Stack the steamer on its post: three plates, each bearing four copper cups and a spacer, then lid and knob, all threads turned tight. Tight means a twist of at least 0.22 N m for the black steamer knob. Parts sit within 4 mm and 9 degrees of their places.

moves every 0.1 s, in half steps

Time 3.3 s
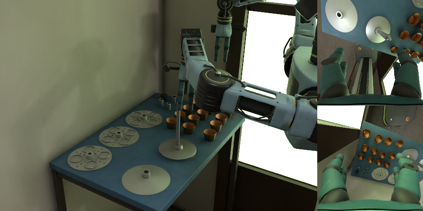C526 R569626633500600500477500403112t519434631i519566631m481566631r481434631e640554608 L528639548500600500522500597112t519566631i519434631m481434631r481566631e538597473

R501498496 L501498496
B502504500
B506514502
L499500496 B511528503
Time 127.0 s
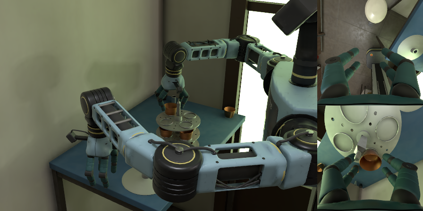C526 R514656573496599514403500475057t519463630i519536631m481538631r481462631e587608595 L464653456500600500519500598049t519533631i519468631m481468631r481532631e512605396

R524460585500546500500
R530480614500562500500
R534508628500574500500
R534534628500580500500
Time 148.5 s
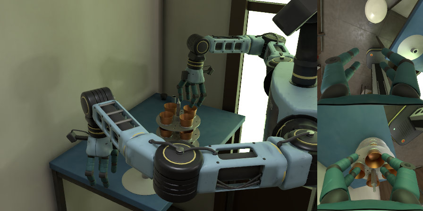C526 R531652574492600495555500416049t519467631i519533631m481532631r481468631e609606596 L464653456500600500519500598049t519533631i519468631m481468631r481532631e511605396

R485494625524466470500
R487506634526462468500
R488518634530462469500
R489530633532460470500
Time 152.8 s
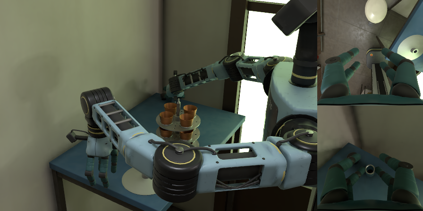C526 R521692673499557582600500501040t519472631i519528631m481519632r481481632e579624590 L464653456500600500519500598049t519533631i519468631m481468631r481532631e512605396

Rm500490497r500511496
Rm500487496r500513495
Rm500486495r500514495
Rr500514495
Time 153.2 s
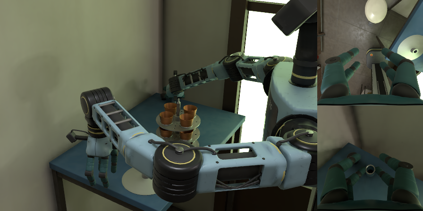C526 R521692673499557582600500501040t519472631i519528631m481518632r481483632e579624590 L464653456500600500519500598049t519533631i519468631m481468631r481532631e512605396

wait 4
R503496497
hold
hold
hold
R501460496
R502426492
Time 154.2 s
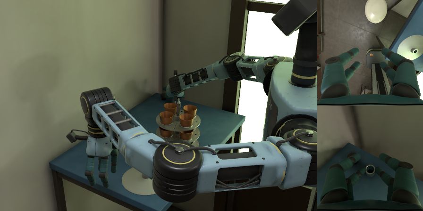C526 R521691673499557582600500501040t519472631i519528631m481518632r481483632e579624591 L464653456500600500519500598049t519533631i519468631m481468631r481532631e512605396

R502396471500502500500
R503390442500504500500
R501396408500506500500
R499408385501508498500
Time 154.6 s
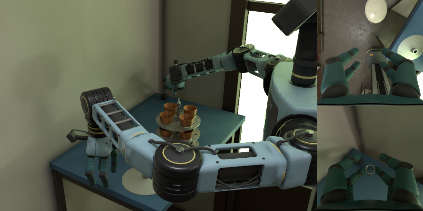C526 R521675666500558582600501500040t519472631i519528631m481518632r481483632e588616594 L464653456500600500519500598049t519533631i519468631m481468631r481532631e512605396

R500418370501510498500e531470507
R500422364501510498500e517472505
R500424362500510500500e508478502
R501426360500510500500
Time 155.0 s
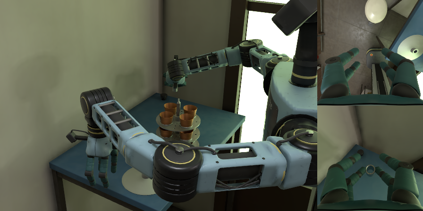C526 R521663646503557582600500496040t519472631i519528631m481518632r481483632e593612596 L464653456500600500519500598049t519533631i519468631m481468631r481532631e511605396

R502426363500512500500
R500426362501512498500
R500426362501512498500
R498428361499512498500e450482493 Le501500502
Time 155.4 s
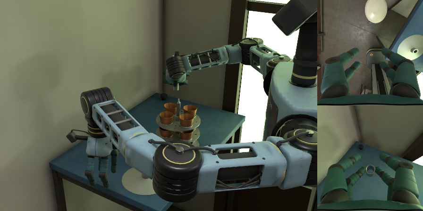C526 R521652624507557582600501490040t519472631i519528631m481518632r481483632e591610595 L464653456500600500519500598049t519533631i519468631m481468631r481532631e511605396

R497438378
R499448399499508498500e447444488
R500458416e451408483
R502458423501508498500e449388474
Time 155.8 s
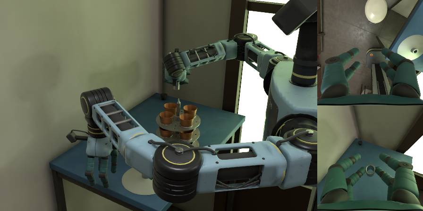C526 R520644607510558581599500487040t519472631i519528631m481518632r481483632e584604594 L464653456500600500519500598049t519533631i519468631m481468631r481532631e511605396

R504448411500510500500e446378463
R505438393500512500500e439372446
R505432374500512500500e432372429
R504434363501512498500e429378416
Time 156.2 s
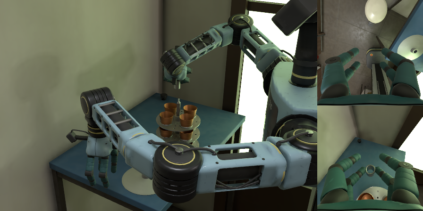C526 R520636592513558581599501483040t519472631i519528631m481518632r481483632e576585587 L464653456500600500519500598049t519533631i519468631m481468631r481532631e511605396

R504448357501512498500e426398406
R502466356501512498500e425420404
R502490375498512499500e429450416
R501510402498510499500e440470429
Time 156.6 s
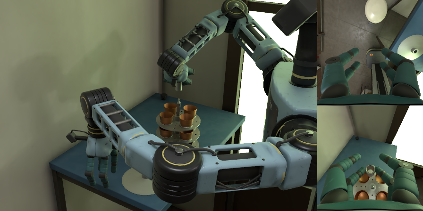C526 R521629570518557580598500478040t519472631i519528631m481518632r481483632e565571573 L464653456500600500519500598049t519533631i519468631m481468631r481532631e511605396

R502516438e460486452
hold
hold
hold
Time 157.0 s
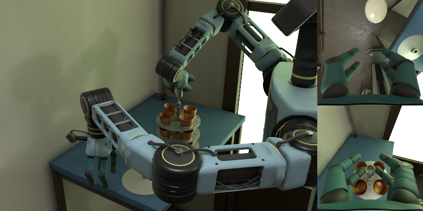C526 R521631563520557580597500475040t519472631i519528631m481518632r481483632e561569568 L464653456500600500519500598049t519533631i519468631m481468631r481532631e511605396

R502500499
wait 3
R502500501
hold
R502502501
hold
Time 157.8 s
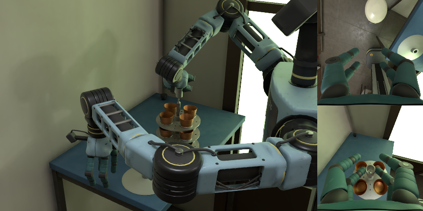C526 R521631563520557579597500475040t519472631i519528631m481518632r481483632e561569568 L464653456500600500519500598049t519533631i519468631m481468631r481532631e511605396

hold
hold
hold
R502508499
R502520499
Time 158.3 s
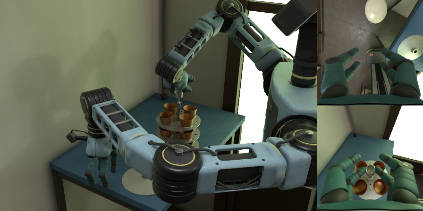C526 R521632563520557579597500475040t519472631i519528631m481518632r481483632e560569568 L464653456500600500519500598049t519533631i519468631m481468631r481532631e511605396

R502530499
R502536501
R502540501
R502546501
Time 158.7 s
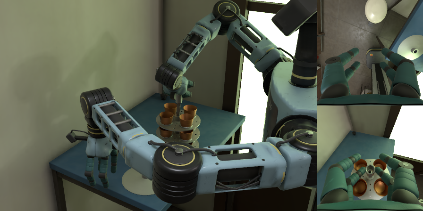C526 R521638563521557579597500475040t519472631i519528631m481518632r481483632e558571568 L464653456500600500519500598049t519533631i519468631m481468631r481532631e511605396

R502558499
R502568499e471528491
R502564499
R502552499
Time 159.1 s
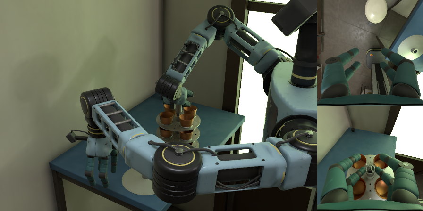C526 R521648563521557580597500475040t519472631i519528631m481518632r481483632e554575567 L464653456500600500519500598049t519533631i519468631m481468631r481532631e511605396

R502532499
hold
hold
hold
hold
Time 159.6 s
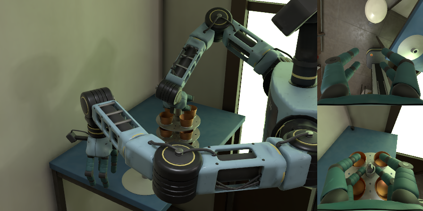C526 R521651563520557579597500475040t519472631i519528631m481518632r481483632e553577566 L464653456500600500519500598049t519533631i519468631m481468631r481532631e511605396

R502500499m500498499r500502499 L514512521503512509500
Rm500499500r500501500 L526524545506526521500
Rt500499500i500501500m500501500r500499500 L539538572511538533500
R502496494t500496500i500504500m500503500r500497500 L547546587514546538500
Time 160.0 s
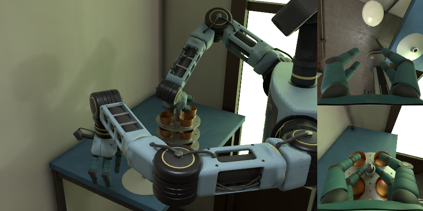C526 R521651563520557579597500475040t519472631i519528631m481520632r481481632e553577566 L466656461492600503529500596049t519533631i519468631m481468631r481532631e512607395

R496480472t500494500i500506500m500505500r500496500 L551550595519550539500
R488456444m500514499r500485499 L552550597521554540500
R480430423495504503500t500499500i500502500m500512499r500487499 L550552597526554539500
R478412420489512503500m500508499r500491499e495458455 L551550595528552538500e502532499
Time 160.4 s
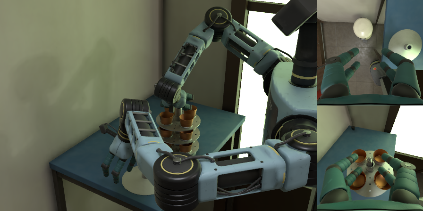C526 R519646557520558579597500475051t519466631i519533631m481530632r481470632e551576563 L473664477473595516554501584049t519533631i519468631m481468631r481532631e512611395

R480418463477520508500e520452481 L549550592531552535500
R481432515467530513500e544464522 L549550592532552531500
R482452566459536517500e561488560 L548550590533550529500
R481466597456538520500e566516585 L547548592534550525500
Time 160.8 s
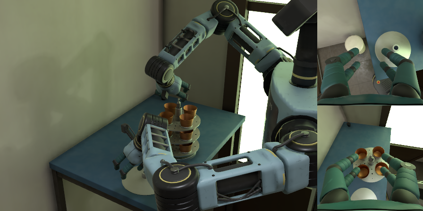C526 R516635554527570566592500462050t519467631i519533631m481533631r481467631e556570564 L479671491465585539575500567049t519533631i519468631m481468631r481532631e512617395

R480476613458538523500 L546548589535548523500
R481482618459540525500r500501500 L543546586537548522500
R482482620460540530500 L540546581538546520500
R482482622461542532500 L539544579537546517500
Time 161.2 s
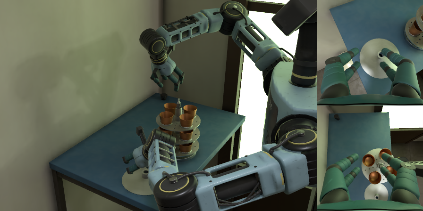C526 R512632571529587541582499443050t519467631i519533631m481533631r481467631e567575577 L486678506468571562589500546049t519533631i519468631m481468631r481532631e514625397

R481482624462542535500m500499500e554534550 L534538567533540514500
R483484626464542537500e547530539 L527532554528532511500
R483484626467542540500e540534535 L517520532
R484484623469542541500 L508510515
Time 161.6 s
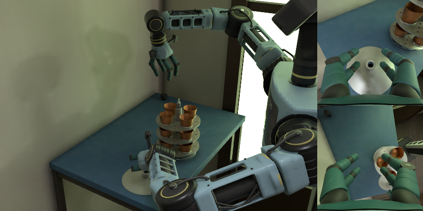C526 R508630590518597515567499426050t519467631i519533631m481533631r481468631e575580585 L490684516477559577596500528049t519533631i519468631m481468631r481532631e515631400

R486484607476538537500
R488488586482532532500 L502502499502502501500
R493492556 L501500498
R496494528497510511500
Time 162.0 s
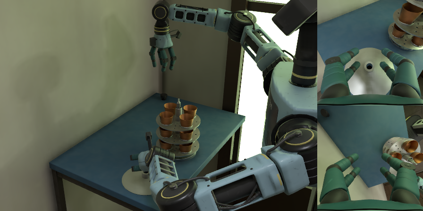C526 R505628605502600500552499415050t519467631i519533631m481532631r481468631e579584588 L491684517478557579596500527049t519533631i519468631m481468631r481532631e515632401

R500496508
hold
hold
hold
hold
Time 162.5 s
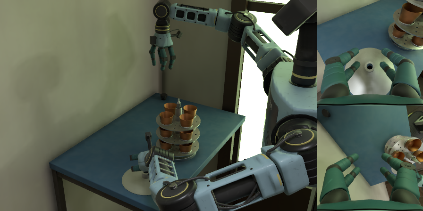C526 R505628607500600500551500414050t519467631i519533631m481532631r481468631e579585589 L491684517478557579596500526049t519533631i519468631m481468631r481532631e515632401

R501498496
R502498494
hold
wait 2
L503516497t500499500i500501500m500501500r500499500
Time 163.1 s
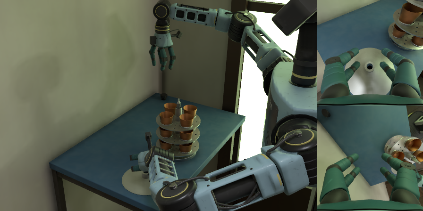C526 R505628606500600500551500414050t519467631i519533631m481532631r481468631e579585589 L491684517478557579596500526049t519533631i519468631m481468631r481532631e515632401

L503534497t500496499i500507499m500507499r500493499
L503546497t500499500i500502500m500501500r500499500
L501546496i500499500
L501534496i500498500
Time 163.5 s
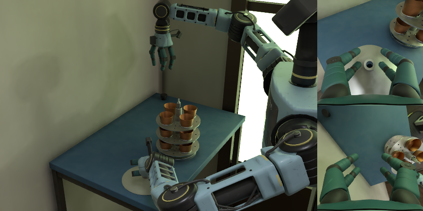C526 R505628606500600500551500414050t519467631i519533631m481532631r481468631e579585589 L491690517478557579596500526044t519531631i519470631m481470631r481530631e516635402

hold
hold
hold
hold
Lm500508500r500492500
